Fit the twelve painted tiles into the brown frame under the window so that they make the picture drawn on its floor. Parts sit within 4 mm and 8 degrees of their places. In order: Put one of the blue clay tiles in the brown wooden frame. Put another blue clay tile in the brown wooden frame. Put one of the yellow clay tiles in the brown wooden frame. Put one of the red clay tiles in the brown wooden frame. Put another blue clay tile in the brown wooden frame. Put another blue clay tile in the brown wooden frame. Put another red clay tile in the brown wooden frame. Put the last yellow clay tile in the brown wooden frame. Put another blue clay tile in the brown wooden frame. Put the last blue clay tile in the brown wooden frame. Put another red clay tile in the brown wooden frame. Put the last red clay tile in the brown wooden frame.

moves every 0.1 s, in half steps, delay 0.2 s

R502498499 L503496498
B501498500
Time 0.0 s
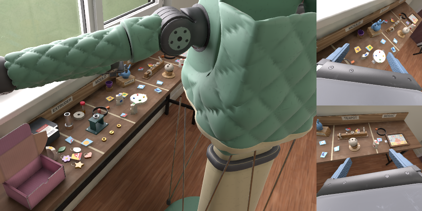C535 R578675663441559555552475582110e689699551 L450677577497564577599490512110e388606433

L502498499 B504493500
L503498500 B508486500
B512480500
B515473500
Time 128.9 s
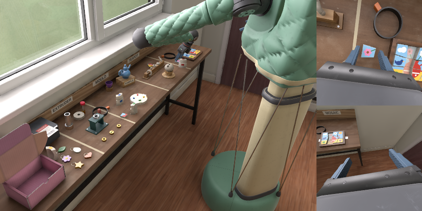C535 R663675772441559555552475582110e774699660 L544726726466591521553500585054e486647619

hold
L502498499500500500500
L502498499500500500482
L502498499500500500500
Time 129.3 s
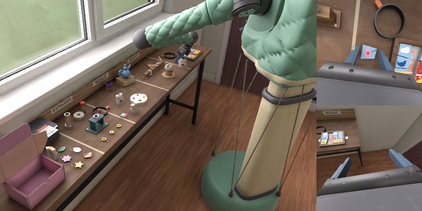C535 R663675772441559555552475582110e774699660 L544729726465591522554500584054e486648619

hold
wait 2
L499496498500500500495
hold
hold
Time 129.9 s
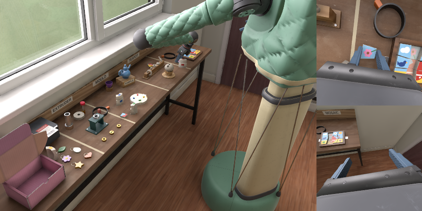C535 R663675772441559555552475582110e774699660 L544729726465591522553500584040e486648619

hold
L502492499
L502484499
L504476505499508498500
L507470512496518498500
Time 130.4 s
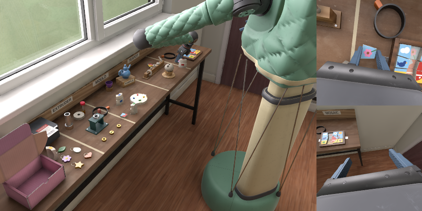C535 R663675772441559555552475582110e774699660 L544728727466591522554500584040e486648619

L509466518495526496500
L511466522492532496500
L511468524492536496500e491472522
L514474525494538495500e492472523
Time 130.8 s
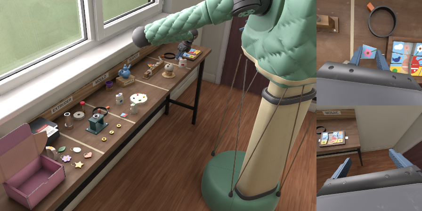C535 R663675772441559555552475582110e774699660 L545723729469592523563501578040e485645620

L512478526496538495500
L513480528496540495500
L515482529498540497500
L515484529498540497500
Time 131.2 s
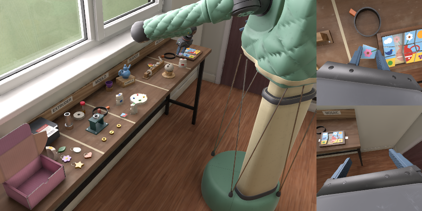C535 R663675772441559555552475582110e774699660 L548718735480594526583502555040e482638624

L513488528499538496500
L513490530500540497500
L515492529502538499500e502484523
L515492529503540498500
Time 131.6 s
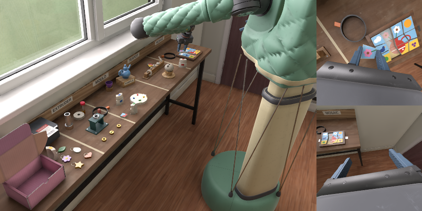C535 R663675772441559555552475582110e774699660 L550715741489595528595501532040e482635627

L513494530503540498500
L513500528503538498500
L515504529505538496500
L514508532506538498500
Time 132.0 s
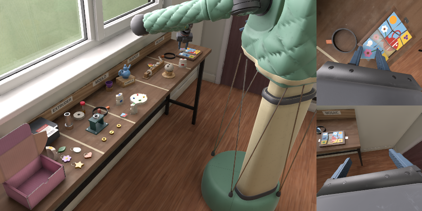C535 R663675772441559555552475582110e774699659 L553714749501595532600499499040e483632631

L516512531506538498500
L516518531509538498500
L512522529509538498500
L511522522510534500500e511502524
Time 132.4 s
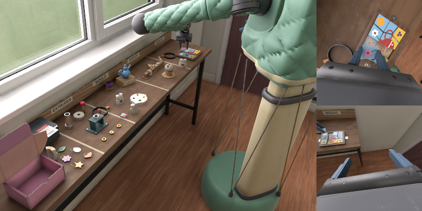C535 R663675772441559555552475582110e774699659 L557717756512593533596498471040e484632635

L508514514507524500500e509502518
L505506506504514499500e507504512
L503502500
hold
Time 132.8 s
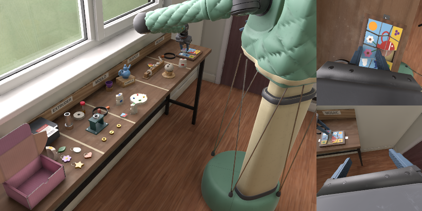C535 R663675772441559555552475582110e774699659 L558722760520591535587500451040e485632638

hold
hold
L499502498
L499506498500500503500
L500508497
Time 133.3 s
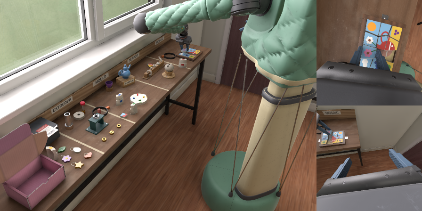C535 R663675772441559555552475582110e774699659 L559722760521591535586500450040e486633638

L502510499
L500512497
L500512497
L499508498
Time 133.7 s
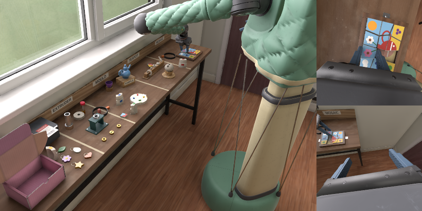C535 R663675772441559555552475582110e774699659 L559725760520592535586501450040e486634638

L500504500
hold
hold
L502498499500500500510
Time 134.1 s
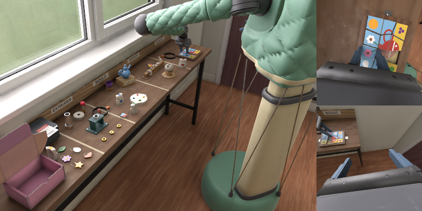C535 R663675772441559555552475582110e774699659 L558727760520591535586501450040e487635638

L502498499500500500507
hold
L500498497
L500496497
L500488497
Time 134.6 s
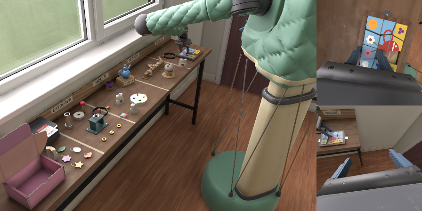C535 R663675772441559555552475582110e774699659 L558727761520591535586501450047e487635638

L499478496500500500510
L488466487497502502500
L474458475496506505500
L459454463495510506500
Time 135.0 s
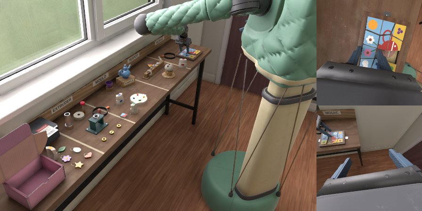C535 R663675772441559555552475582110e774699659 L558724760520592535586501450056e485633637

L451452455493514508500
L437450447493516510500
L433454441492518509500e469452459
L428458434490520510500e469448456
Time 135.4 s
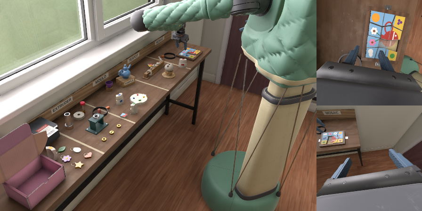C535 R663675772441559555552475582110e774699659 L549715752517594530582503443057e479624629

L423464431490520510500
L420470428488522511500
L416478426488524511500
L419488426490524510500
